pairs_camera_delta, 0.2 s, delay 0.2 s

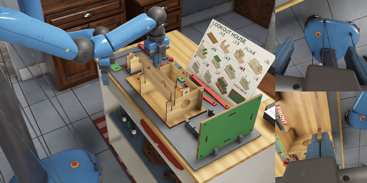R 83 -119 1360, 5 76 65, -87 35 -35, 6. L -145 -74 1515, 5 76 65, -3 65 -76, 94. Base. Camera 1063, -5 -76 -65

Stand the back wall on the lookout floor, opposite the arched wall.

R: position x=+1 y=+27 z=+23 grip=-6 | L: position x=+0 y=+0 z=+0 | base forward=+0 left=+0 turn_left=+0.0
